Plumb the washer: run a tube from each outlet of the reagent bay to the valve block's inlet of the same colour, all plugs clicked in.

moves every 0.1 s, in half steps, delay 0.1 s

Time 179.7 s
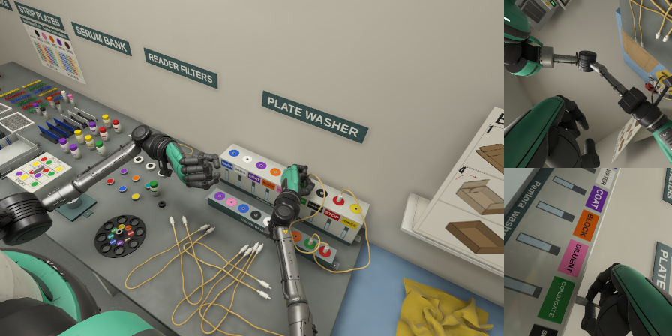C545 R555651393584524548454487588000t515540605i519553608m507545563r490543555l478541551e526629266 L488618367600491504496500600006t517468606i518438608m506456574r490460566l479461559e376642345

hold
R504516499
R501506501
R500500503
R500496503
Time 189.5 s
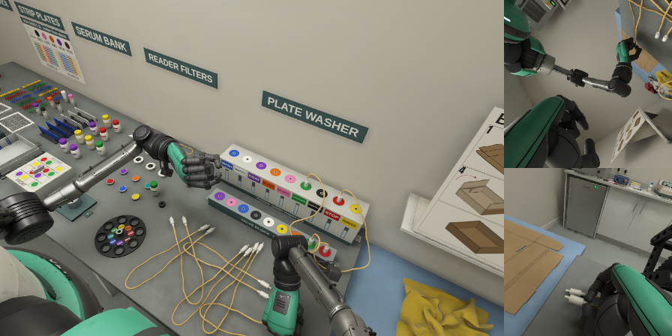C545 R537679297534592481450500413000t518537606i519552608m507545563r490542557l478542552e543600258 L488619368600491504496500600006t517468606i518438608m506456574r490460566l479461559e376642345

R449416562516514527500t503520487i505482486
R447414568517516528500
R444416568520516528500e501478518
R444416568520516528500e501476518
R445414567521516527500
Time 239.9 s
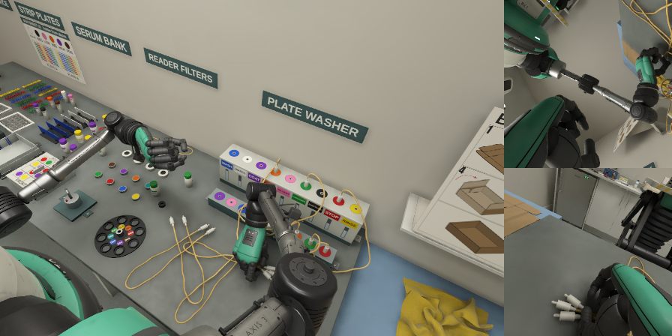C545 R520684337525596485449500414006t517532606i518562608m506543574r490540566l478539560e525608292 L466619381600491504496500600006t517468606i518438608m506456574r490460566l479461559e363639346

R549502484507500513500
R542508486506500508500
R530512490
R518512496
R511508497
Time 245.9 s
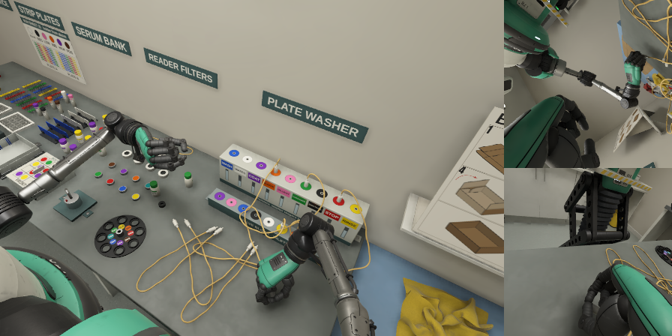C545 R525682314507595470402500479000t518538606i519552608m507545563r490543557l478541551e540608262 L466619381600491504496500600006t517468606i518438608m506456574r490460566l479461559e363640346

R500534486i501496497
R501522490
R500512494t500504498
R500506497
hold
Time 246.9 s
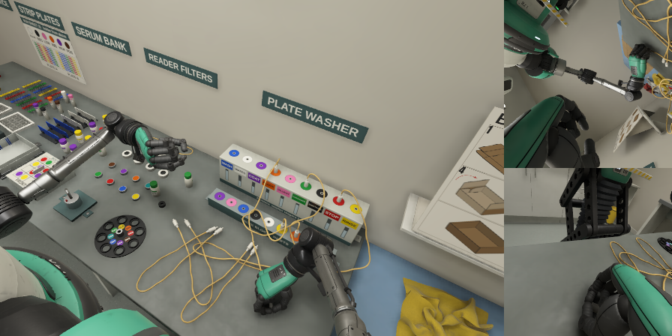C545 R525688312506595470402500481000t518538606i519552608m507545563r490543556l478541551e539609261 L466619381600491504496500600006t517468606i518438608m506456574r490460566l479461559e363640346

Rt500497500i500503500
R500500500t500496500i500503500
Rt500494501i499508500m500499504r500498503l500499501
Rt500496500m500500506r500499504l501498505
Rt499498500m500500506r500498506
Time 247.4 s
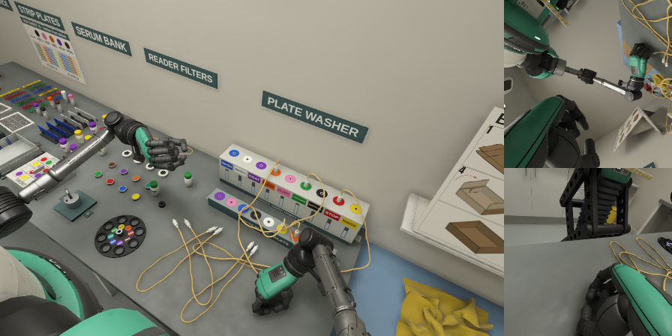C545 R525688312506595470402500481005t518532606i519560608m507544567r490542559l478540553e539609261 L466619381600491504496500600006t517468606i518438608m506456574r490460566l479461559e363640346

Rm500500506
Rm500499505r500500503l500500502
R500498500r500500502l500500502e503492503
R500496500r500500502
R500492500l501500502
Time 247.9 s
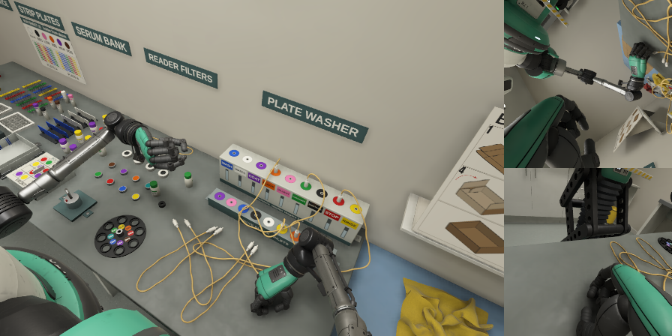C545 R525688312506595470402500481005t517532606i518562608m507543574r490541564l478539557e539609261 L466619381600491504496500600006t517468606i518438608m506456574r490460566l479461559e363640346

R499488501r500500502
R499484507r500499501
R497484517r500499501l500500501
R494488528
R492494534
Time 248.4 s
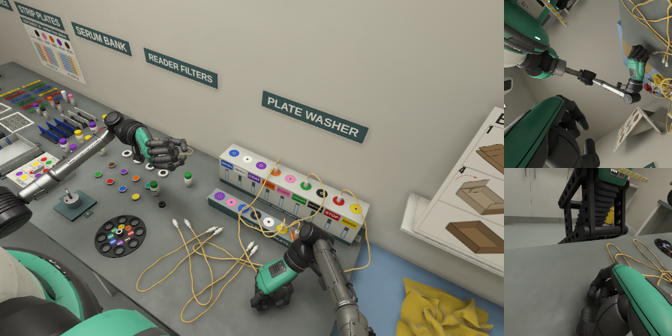C545 R524684315506595470402500481005t517532606i518562608m507543574r490540566l479539559e539608263 L466619381600491504496500600006t517468606i518438608m506456574r490460566l479461559e363640346

R493496535
R494498525
R497500511
hold
hold
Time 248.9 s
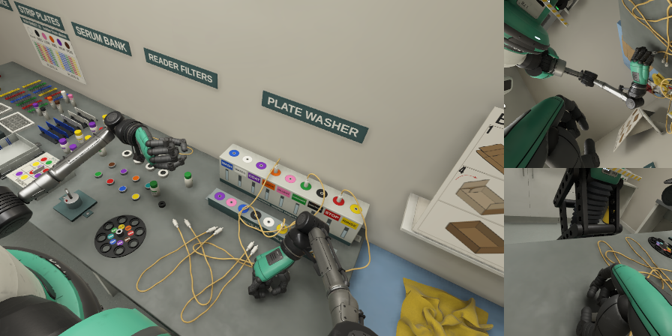C545 R523684321506595470402500481005t517532606i518562608m507543574r490540566l479539560e538609268 L466619381600491504496500600006t517468606i518438608m506456574r490460566l479461559e363640346

R497498508503496500500
R494498520507492501500
R492498534514488503500
R490498538518486504500
R490498535516488504500
R494498525511490503500
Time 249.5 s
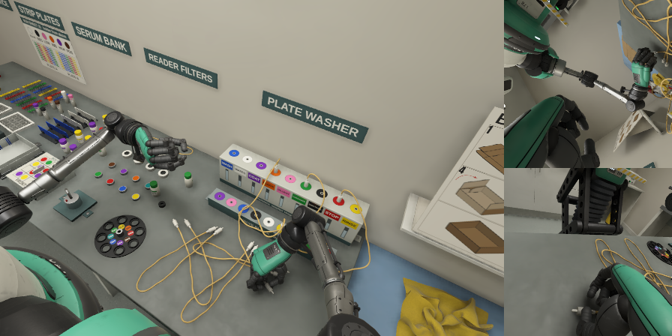C545 R521684327506597478404500473005t517532606i518562608m507543574r490540566l479539560e536609271 L466619381600491504496500600006t517468606i518438608m506456574r490460566l479461559e363640346

R497498514
hold
hold
hold
R499506499
R496514499500498500500
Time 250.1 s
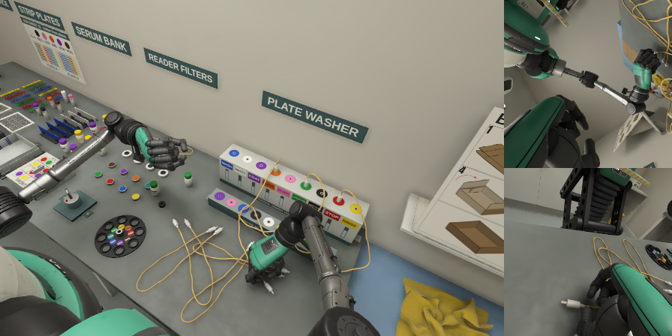C545 R521683331506598484405500469005t517532606i518562608m507543574r490540566l479539560e536610273 L466619381600491504496500600006t517468606i518438608m506456574r490460566l479461559e363640346

R496518499
R499518499
R500516500
R500512500
R500510500
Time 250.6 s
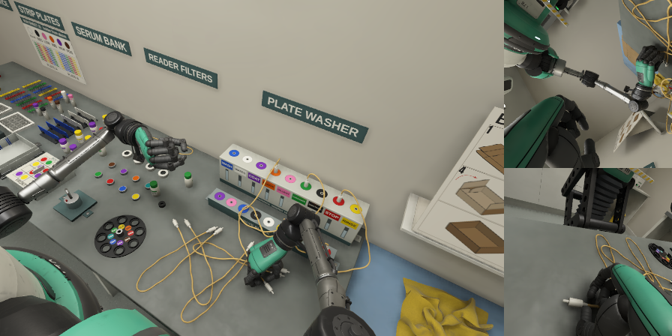C545 R520688330506598484405501468005t518532606i518562608m507543574r490540566l479539560e534611274 L466619381600491504496500600006t517468606i518438608m506456574r490460566l479461559e363640346

hold
hold
Ri499501500
Rt500502501i500498500
Rt500504501i500495501
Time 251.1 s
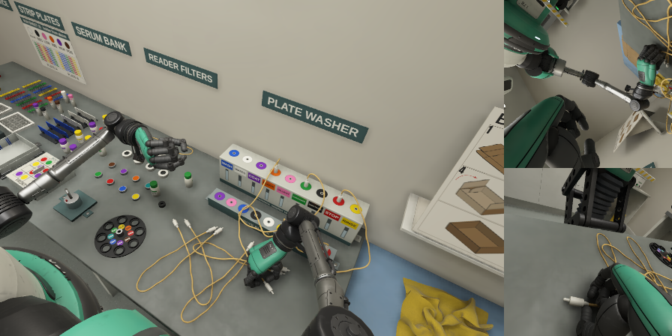C545 R520688331506598484405500468005t518532606i518562607m507543574r490540566l479539560e534612274 L466619381600491504496500600006t517468606i518438608m506456574r490460566l479461559e363640346

R501502499
Rt500503500i501495500
Ri501495500
R501502499t500502500i501495500
Rt500497500i500498500
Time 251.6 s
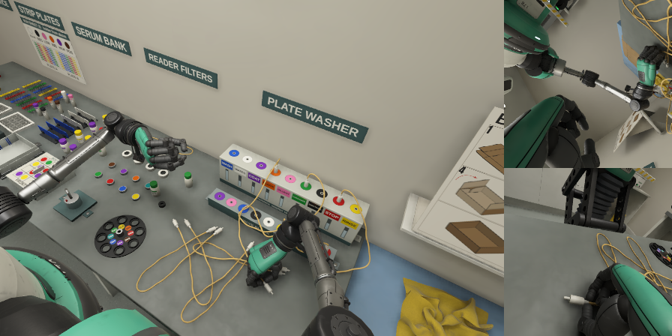C545 R520688331506598484405500468000t518536606i519555608m507543574r490540566l479539560e534612274 L466619381600491504496500600006t517468606i518438608m506456574r490460566l479461559e363640346

Rt500501499i500498499
Rt500504498i500495497m500500498r500500497l500500498
Rt500507497i501494496m500500497l501500497
Ri501494497m500500497r500500497
R500498500t501507497i502493496m500500497r500500497l501501497
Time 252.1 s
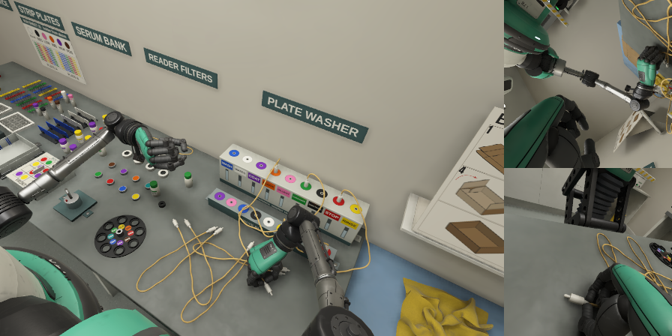C545 R520688330506598484405500468000t518537605i519553607m507543571r490540564l479539557e534612274 L466619381600491504496500600006t517468606i518438608m506456574r490460566l479461559e363640346

R500492500501500501500t501509496i502491495m500500497r500500497
R500480500506502503500t501508497i501492496m500500497r500500497l500500498
R497464506514506503500t500508496m500500497r500500497l500500498
R492448511524512507500m500500497l500500498
R482438527541524510500t501510495i502491494m500500497r500501497l500501498
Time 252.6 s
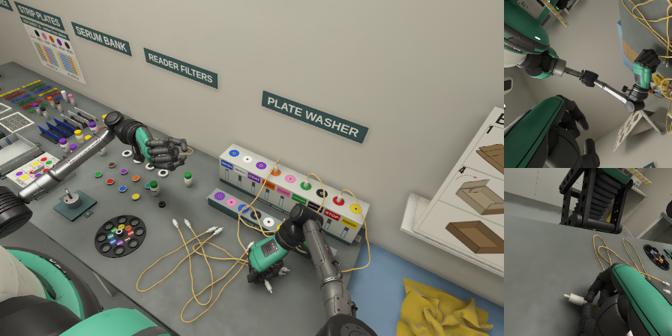C545 R520683332504599491404501471000t518537606i519552608m507543567r490540559l479540554e536610271 L466619381600491504496500600006t517468606i518438608m506456574r490460566l479461559e363640346

R475436540557536511500m500500497l500501498
R466436551568546508500t501512494i502489493m500501498
R461436557574552505500t502513493i503487492r499501499l500501499e514476398
R459436561576554497500t502515491i503486490m500501499
R462438558574552491500t502517490i503484489r500502499
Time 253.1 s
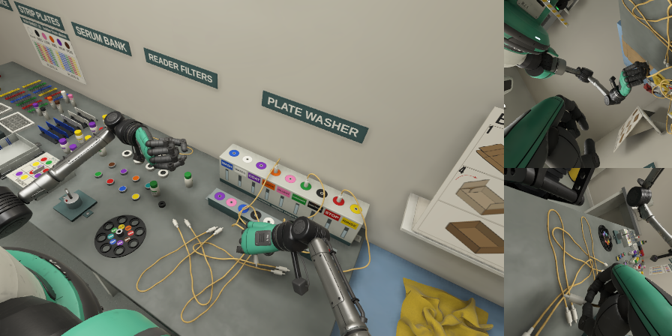C545 R513667346506590544400503508000t518538606i519552607m507544563r490541557l478541551e542605248 L466619381600491504496500600006t517468606i518438608m506456574r490460566l479461559e363640346

R470448544559540491500t502519488i504483488
R483460528544528493500e500488477
R490470521535522490500e496504484
R490470521532518490500t502517489i503484489e486532483
R511464511532518490500t502515491i503486491r499501499
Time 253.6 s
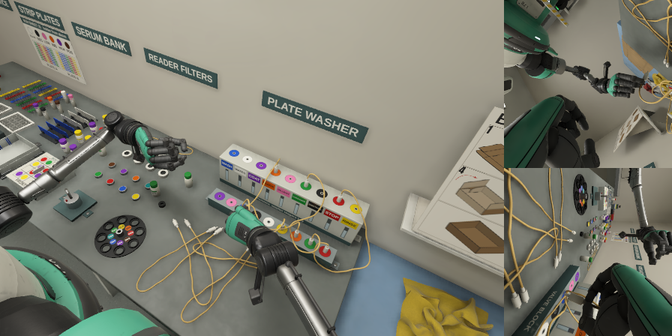C545 R508654357531561573408502538000t518538606i519552607m507545563r490543556l478541551e542602237 L466619381600491504496500600006t517468606i518438608m506456574r490460566l479461559e363640346

R547452498532518487500t502517490i503485490
R578448481531512486500t503519488i504483487
R597448470527506487500
R609450461523504489500 L508500494
R612450461520504489500 L520500489
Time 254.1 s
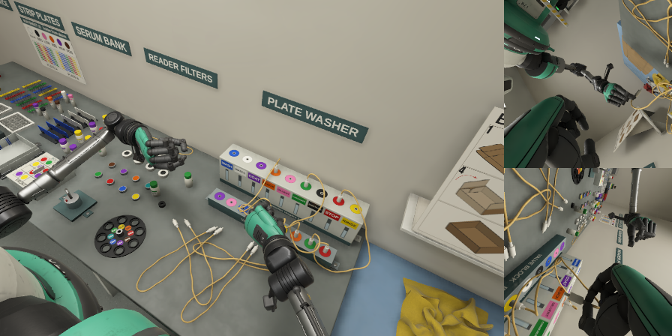C545 R525640353544537582412500548000t518538606i519552608m507545563r490543555l478542551e539601225 L466619381600491504496500600006t517468606i518438608m506456574r490460566l479461559e363639346

R609456470517502489500 L540498477
R609462481516502490500 L559498463
R602474500 L573498454
R588492519504500499500i504483488 L579498452
R579504534499498501500t502514491i503486491m500501499l500501499 L580498453e544506498
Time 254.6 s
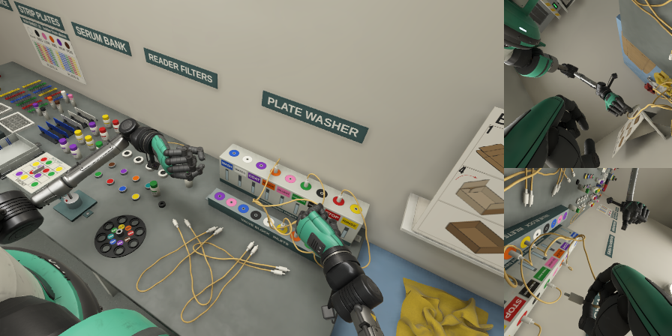C545 R552630348547523585412500548000t518538606i519552607m507545563r490543555l478542551e539587218 L480619373600491504496500600006t517468606i518438608m506456574r490460566l479461559e370641345

R585514548494498503500t501510495i502490495 L589500447e551504500
R595520560492498503500t501509495i502491495 L599500440e564502496
R592526566492498503500t501510494i502490494 L607498435e574500491
R582526562493500501500t502513493i503488492 L607498435e576496488
R562524556497500500500t502515492i503486491m500500501 L596500440e571492488
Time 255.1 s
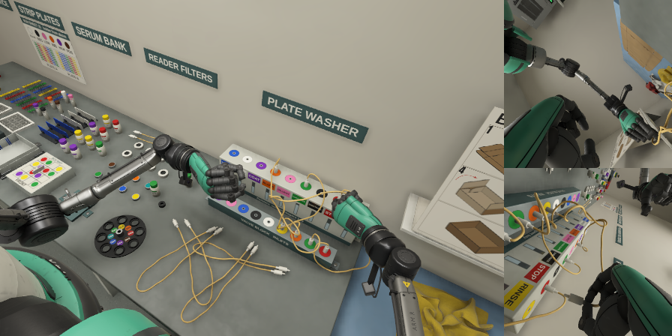C545 R577636364544529585411500546000t518538607i519552608m507546562r490543555l478543550e542602240 L508619356600491504496500600006t517468606i518438608m506456574r490460566l479461559e389642343

R543518548501502499500t502516490i503485489l501499501 L579500449
R524514535503502497500t502518489i504483488r500500501 L555500464
R514510523 L534500477
R507504510t501513492i502488492m500500499r500500499l500500499 L516498490
Rt501510494i502491494r500500499
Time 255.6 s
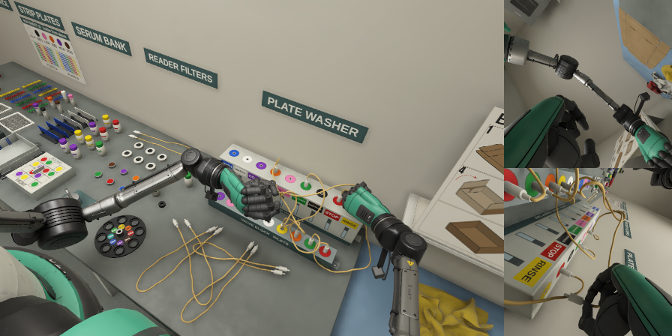C545 R584639372545528585411500546000t518538607i519551608m507546563r490543556l478542551e541606252 L522619348600491504496500600006t517468606i518438608m506456574r490460566l479461559e399641341

Rt501510495 L500500500
hold
Rm500500501l500500501
hold
R494500497
R490504493
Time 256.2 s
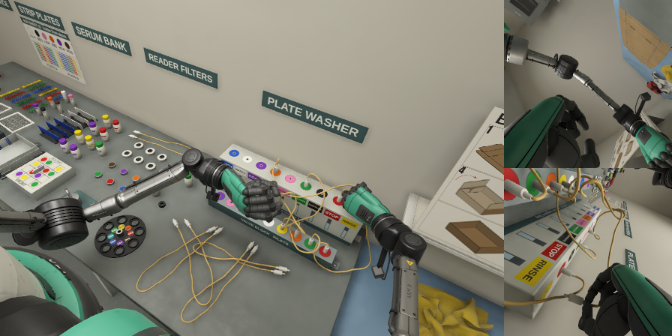C545 R584640372545528585412500547000t518538607i519552608m507546563r490543555l477542551e541607252 L522619348600491504496500600006t517468606i518438608m506456574r490460566l479461559e400640341

R490514493
R496522499
R506520508
R513512516
R517504520
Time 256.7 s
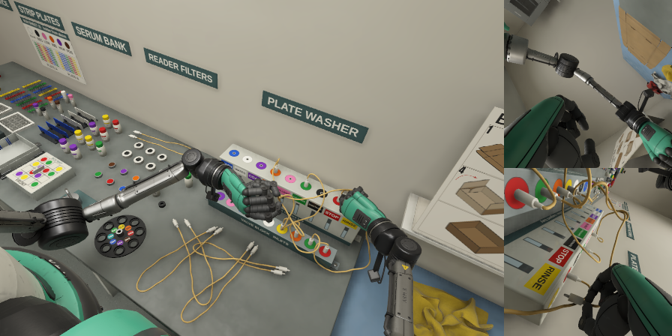C545 R584644372545528585412500547000t518538607i519552608m507546563r490543555l477542551e541608252 L522619348600491504496500600006t517468606i518438608m506456574r490460566l479461559e400640341

R514504517
R507500510
hold
hold
hold
hold
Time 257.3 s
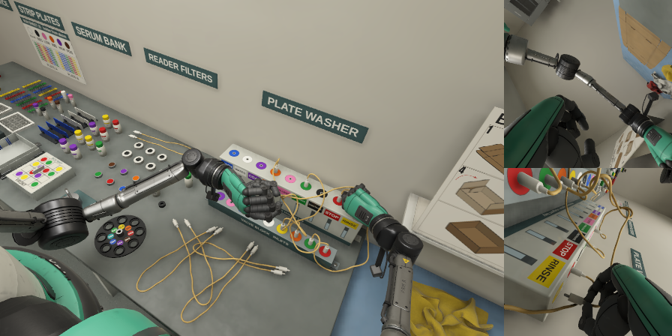C545 R586644375545528585412500547000t518538607i519552608m507546563r490543555l477542551e540609258 L522619348600491504496500600006t517468606i518438608m506456574r490460566l479461559e400640341

R501500499510500501500
R504502496517500503500
R504508496t501511494i502490493l501500500
R501510499504500501500t501510495i502490494
R500510500503500500500
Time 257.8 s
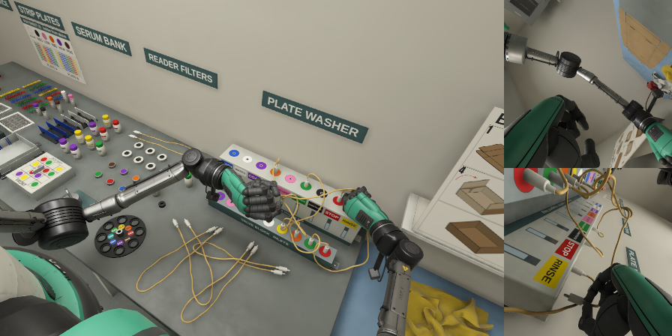C545 R586645374544522587411496546000t518538607i519552608m507546563r490543555l478542551e538612258 L522619348600491504496500600006t517468606i518438608m506456574r490460566l479461559e400640341

R500510500
R500508500
R500508500
R501510499
R501512499t501512493i502489492r500500501
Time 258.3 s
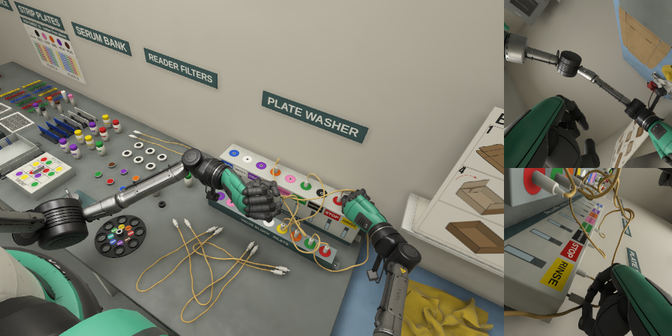C545 R586647374544521587411495546000t518538607i519552608m507546563r490543555l478542551e537613259 L522619348600491504496500600006t517468606i518438608m506456574r490460566l479461559e400640341

R503514497t502514492i503487491
R503516497t502516491i503485490
Rt503517489i504484488
Rt503519488i504482487
Rt503519487i504482486
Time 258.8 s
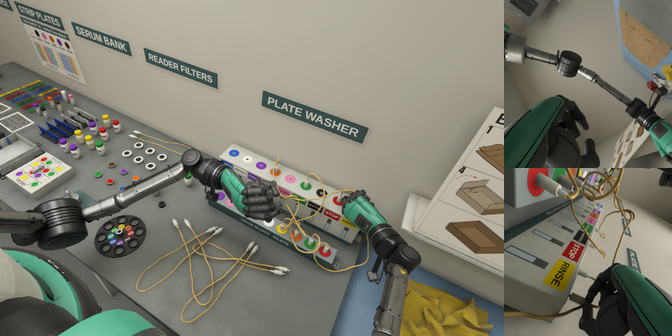C545 R586648374544521587411495546000t517538607i519552608m507546563r490543556l478542551e537614260 L522619348600491504496500600006t517468606i518438608m506456574r490460566l479461559e400640341

hold
R501514499
R501518499
R504522499
R504528499
R504532499
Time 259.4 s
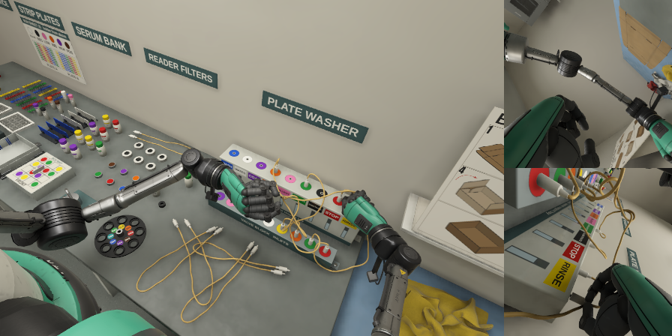C545 R587648374544521587411495546000t517539606i519552608m507546563r490543556l478542551e537614260 L522618348599491504496500600006t517468606i518438608m506456574r490460566l479461559e400640341

R504532499
R504534499
R506534497
hold
hold
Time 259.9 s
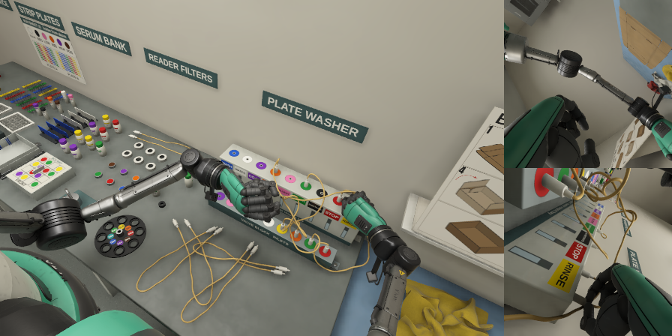C545 R587649374544520587411494546000t516539606i519552608m507546563r490543556l478542551e536614262 L521618348599491504496500600006t517468606i518438608m506456574r490460566l479461559e400640341

R503538494
R503542494
hold
hold
hold
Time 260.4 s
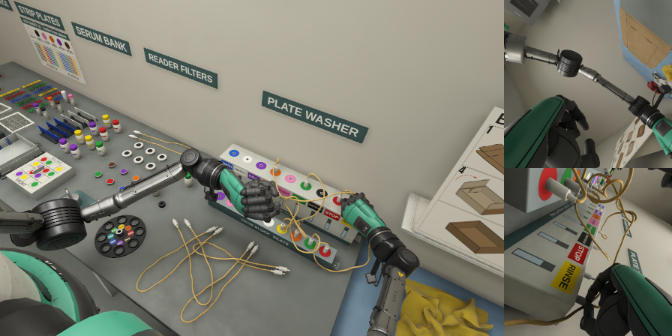C545 R587650374544520587411494546000t516539606i519552608m507546563r490543556l478542551e536615262 L521618347599491504496500600006t517468606i518438608m506456574r490460566l479461559e400640341

R500520500
R497508503
R497500506
R496494504
R496494504
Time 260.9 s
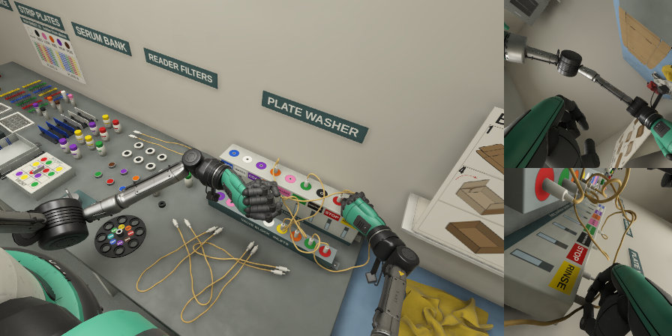C545 R586650374545522587412495547000t516539606i519552608m507546563r490543556l478542551e537614260 L522619348600491504496500600006t517468606i518438608m506456574r490460566l479461559e400640341

Rt504517489i504483488r500500499
Rt504518488i504483487
Rt504519487i504482486
hold
Rt504518488i504483487r500500501 L496500501
R496496501t502512493i502491493m500500502r500498502l501499502 L486500509
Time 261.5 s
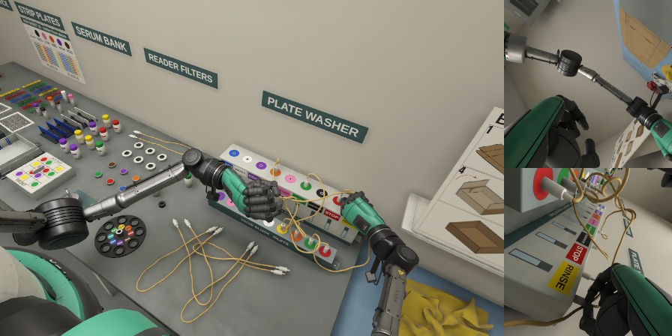C545 R586649374545521587412495546000t517538606i519551608m507546563r490543556l478542551e537614260 L522619348600491504496500600006t517468606i518438608m506456574r490460566l479461559e400640341

R494496500t502500499i500503498m499498507r500498506l501498505 L470500518
R496496499t501494501i499510500l501497506 L446500531
R494496497t501493501i499511500m500499508r500499504l500499506 L425498544
R496498496t500493501r500500502 L407500557
R497500494499500499500t500497500i499503501m500499503r500500502l500500502 L396500563e425502516
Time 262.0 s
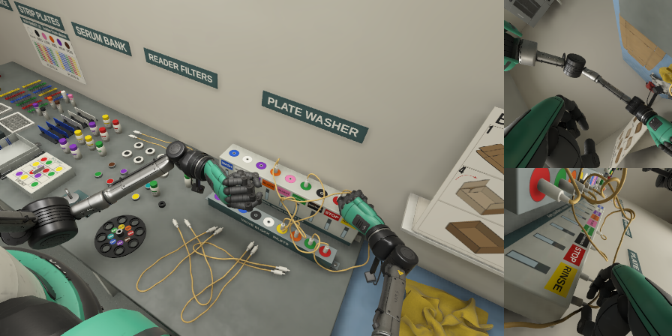C545 R585649374544521587411495546004t518533607i518561607m506543572r490541562l478539558e537614259 L509619355600491504495500600006t517468606i518438608m506456574r490460566l479461559e392642342

R497498492497500494500t500500499m500500502r500500502l501500501 L391502567e422498516
R493490487496500493500i500499500r500500502 L394500564e429496512
R489476477497500494500r500500502 L407500557e442496507
R484462470 L424500546
R484450468 L446500531
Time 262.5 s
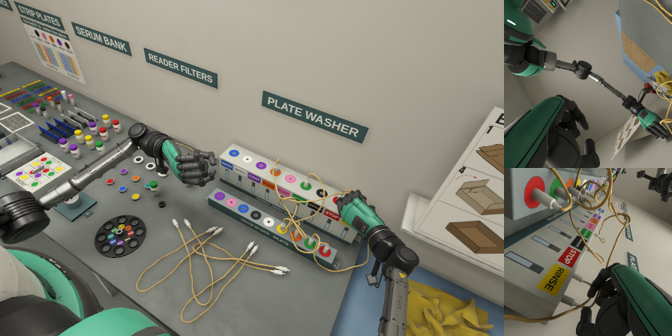C545 R584645370545521587411500546006t518532606i518562608m507543574r490541565l479539559e539612253 L483619371600491504496500600006t517468606i518438608m506456574r490460566l479461559e373642345

R484450470499500501500 L470500518
R489460477 L489500509
R486472475497504503500
R463476446487514513500
R439480420479524524500 L500498500
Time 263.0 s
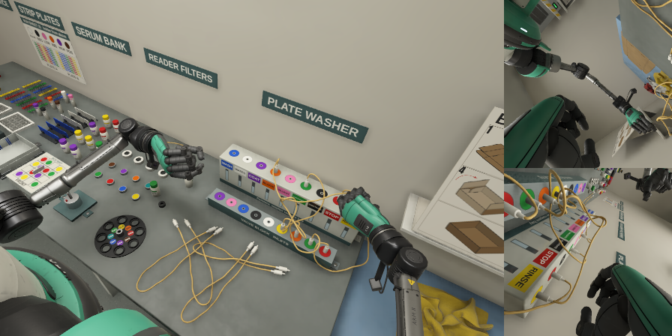C545 R578634360549527583414499551006t518532606i518562608m507543574r490541565l479539559e542602235 L477619375600491504496500600006t517468606i518438608m506456574r490460566l479461559e369641346

R433488422482526527500
R439494445487524527500
R448498459490524524500
R450500462490524524500
R452506469493522524500
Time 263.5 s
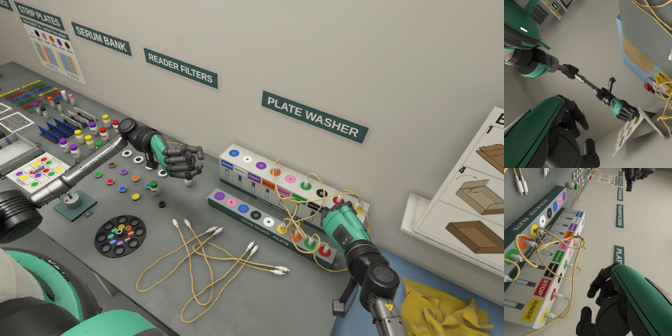C545 R563633345558548566430487570006t518532606i518562608m507543574r490541565l479539559e539585219 L477619374600491504496500600006t517468606i518438608m506456574r490460566l479461559e369641346

R452508478497520525500
R450510482499520524500
R452510483499520524500e496480493 Le500500500
R450514485500520525500
R432526486503528542500
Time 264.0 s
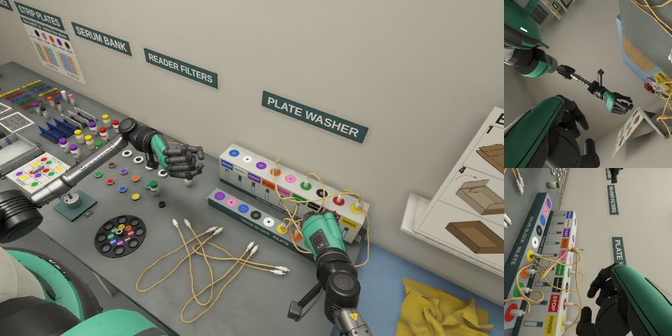C545 R550637339556562555449475582006t518532606i518562608m507543574r490541565l479539559e538580216 L477619374600491504496500600006t517468606i518438608m506456574r490460566l479461559e369641346

R414532493510540558500
R415540503514548568500
R431542513519550569500
R442544521519552569500
R449548526517554568500
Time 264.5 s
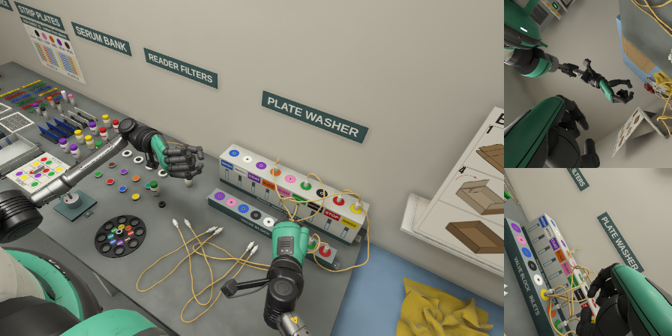C545 R532647340537580547501450586006t518532606i518562608m507543574r490541565l479539559e539590219 L477619374600491504496500600006t517468606i518438608m506456574r490460566l479461559e369641346

R451554527514556568500
R451560527514556568500
R455562526513560564500e458612551
R460564523509564559500e446606554
R468562519506568554500e437600555
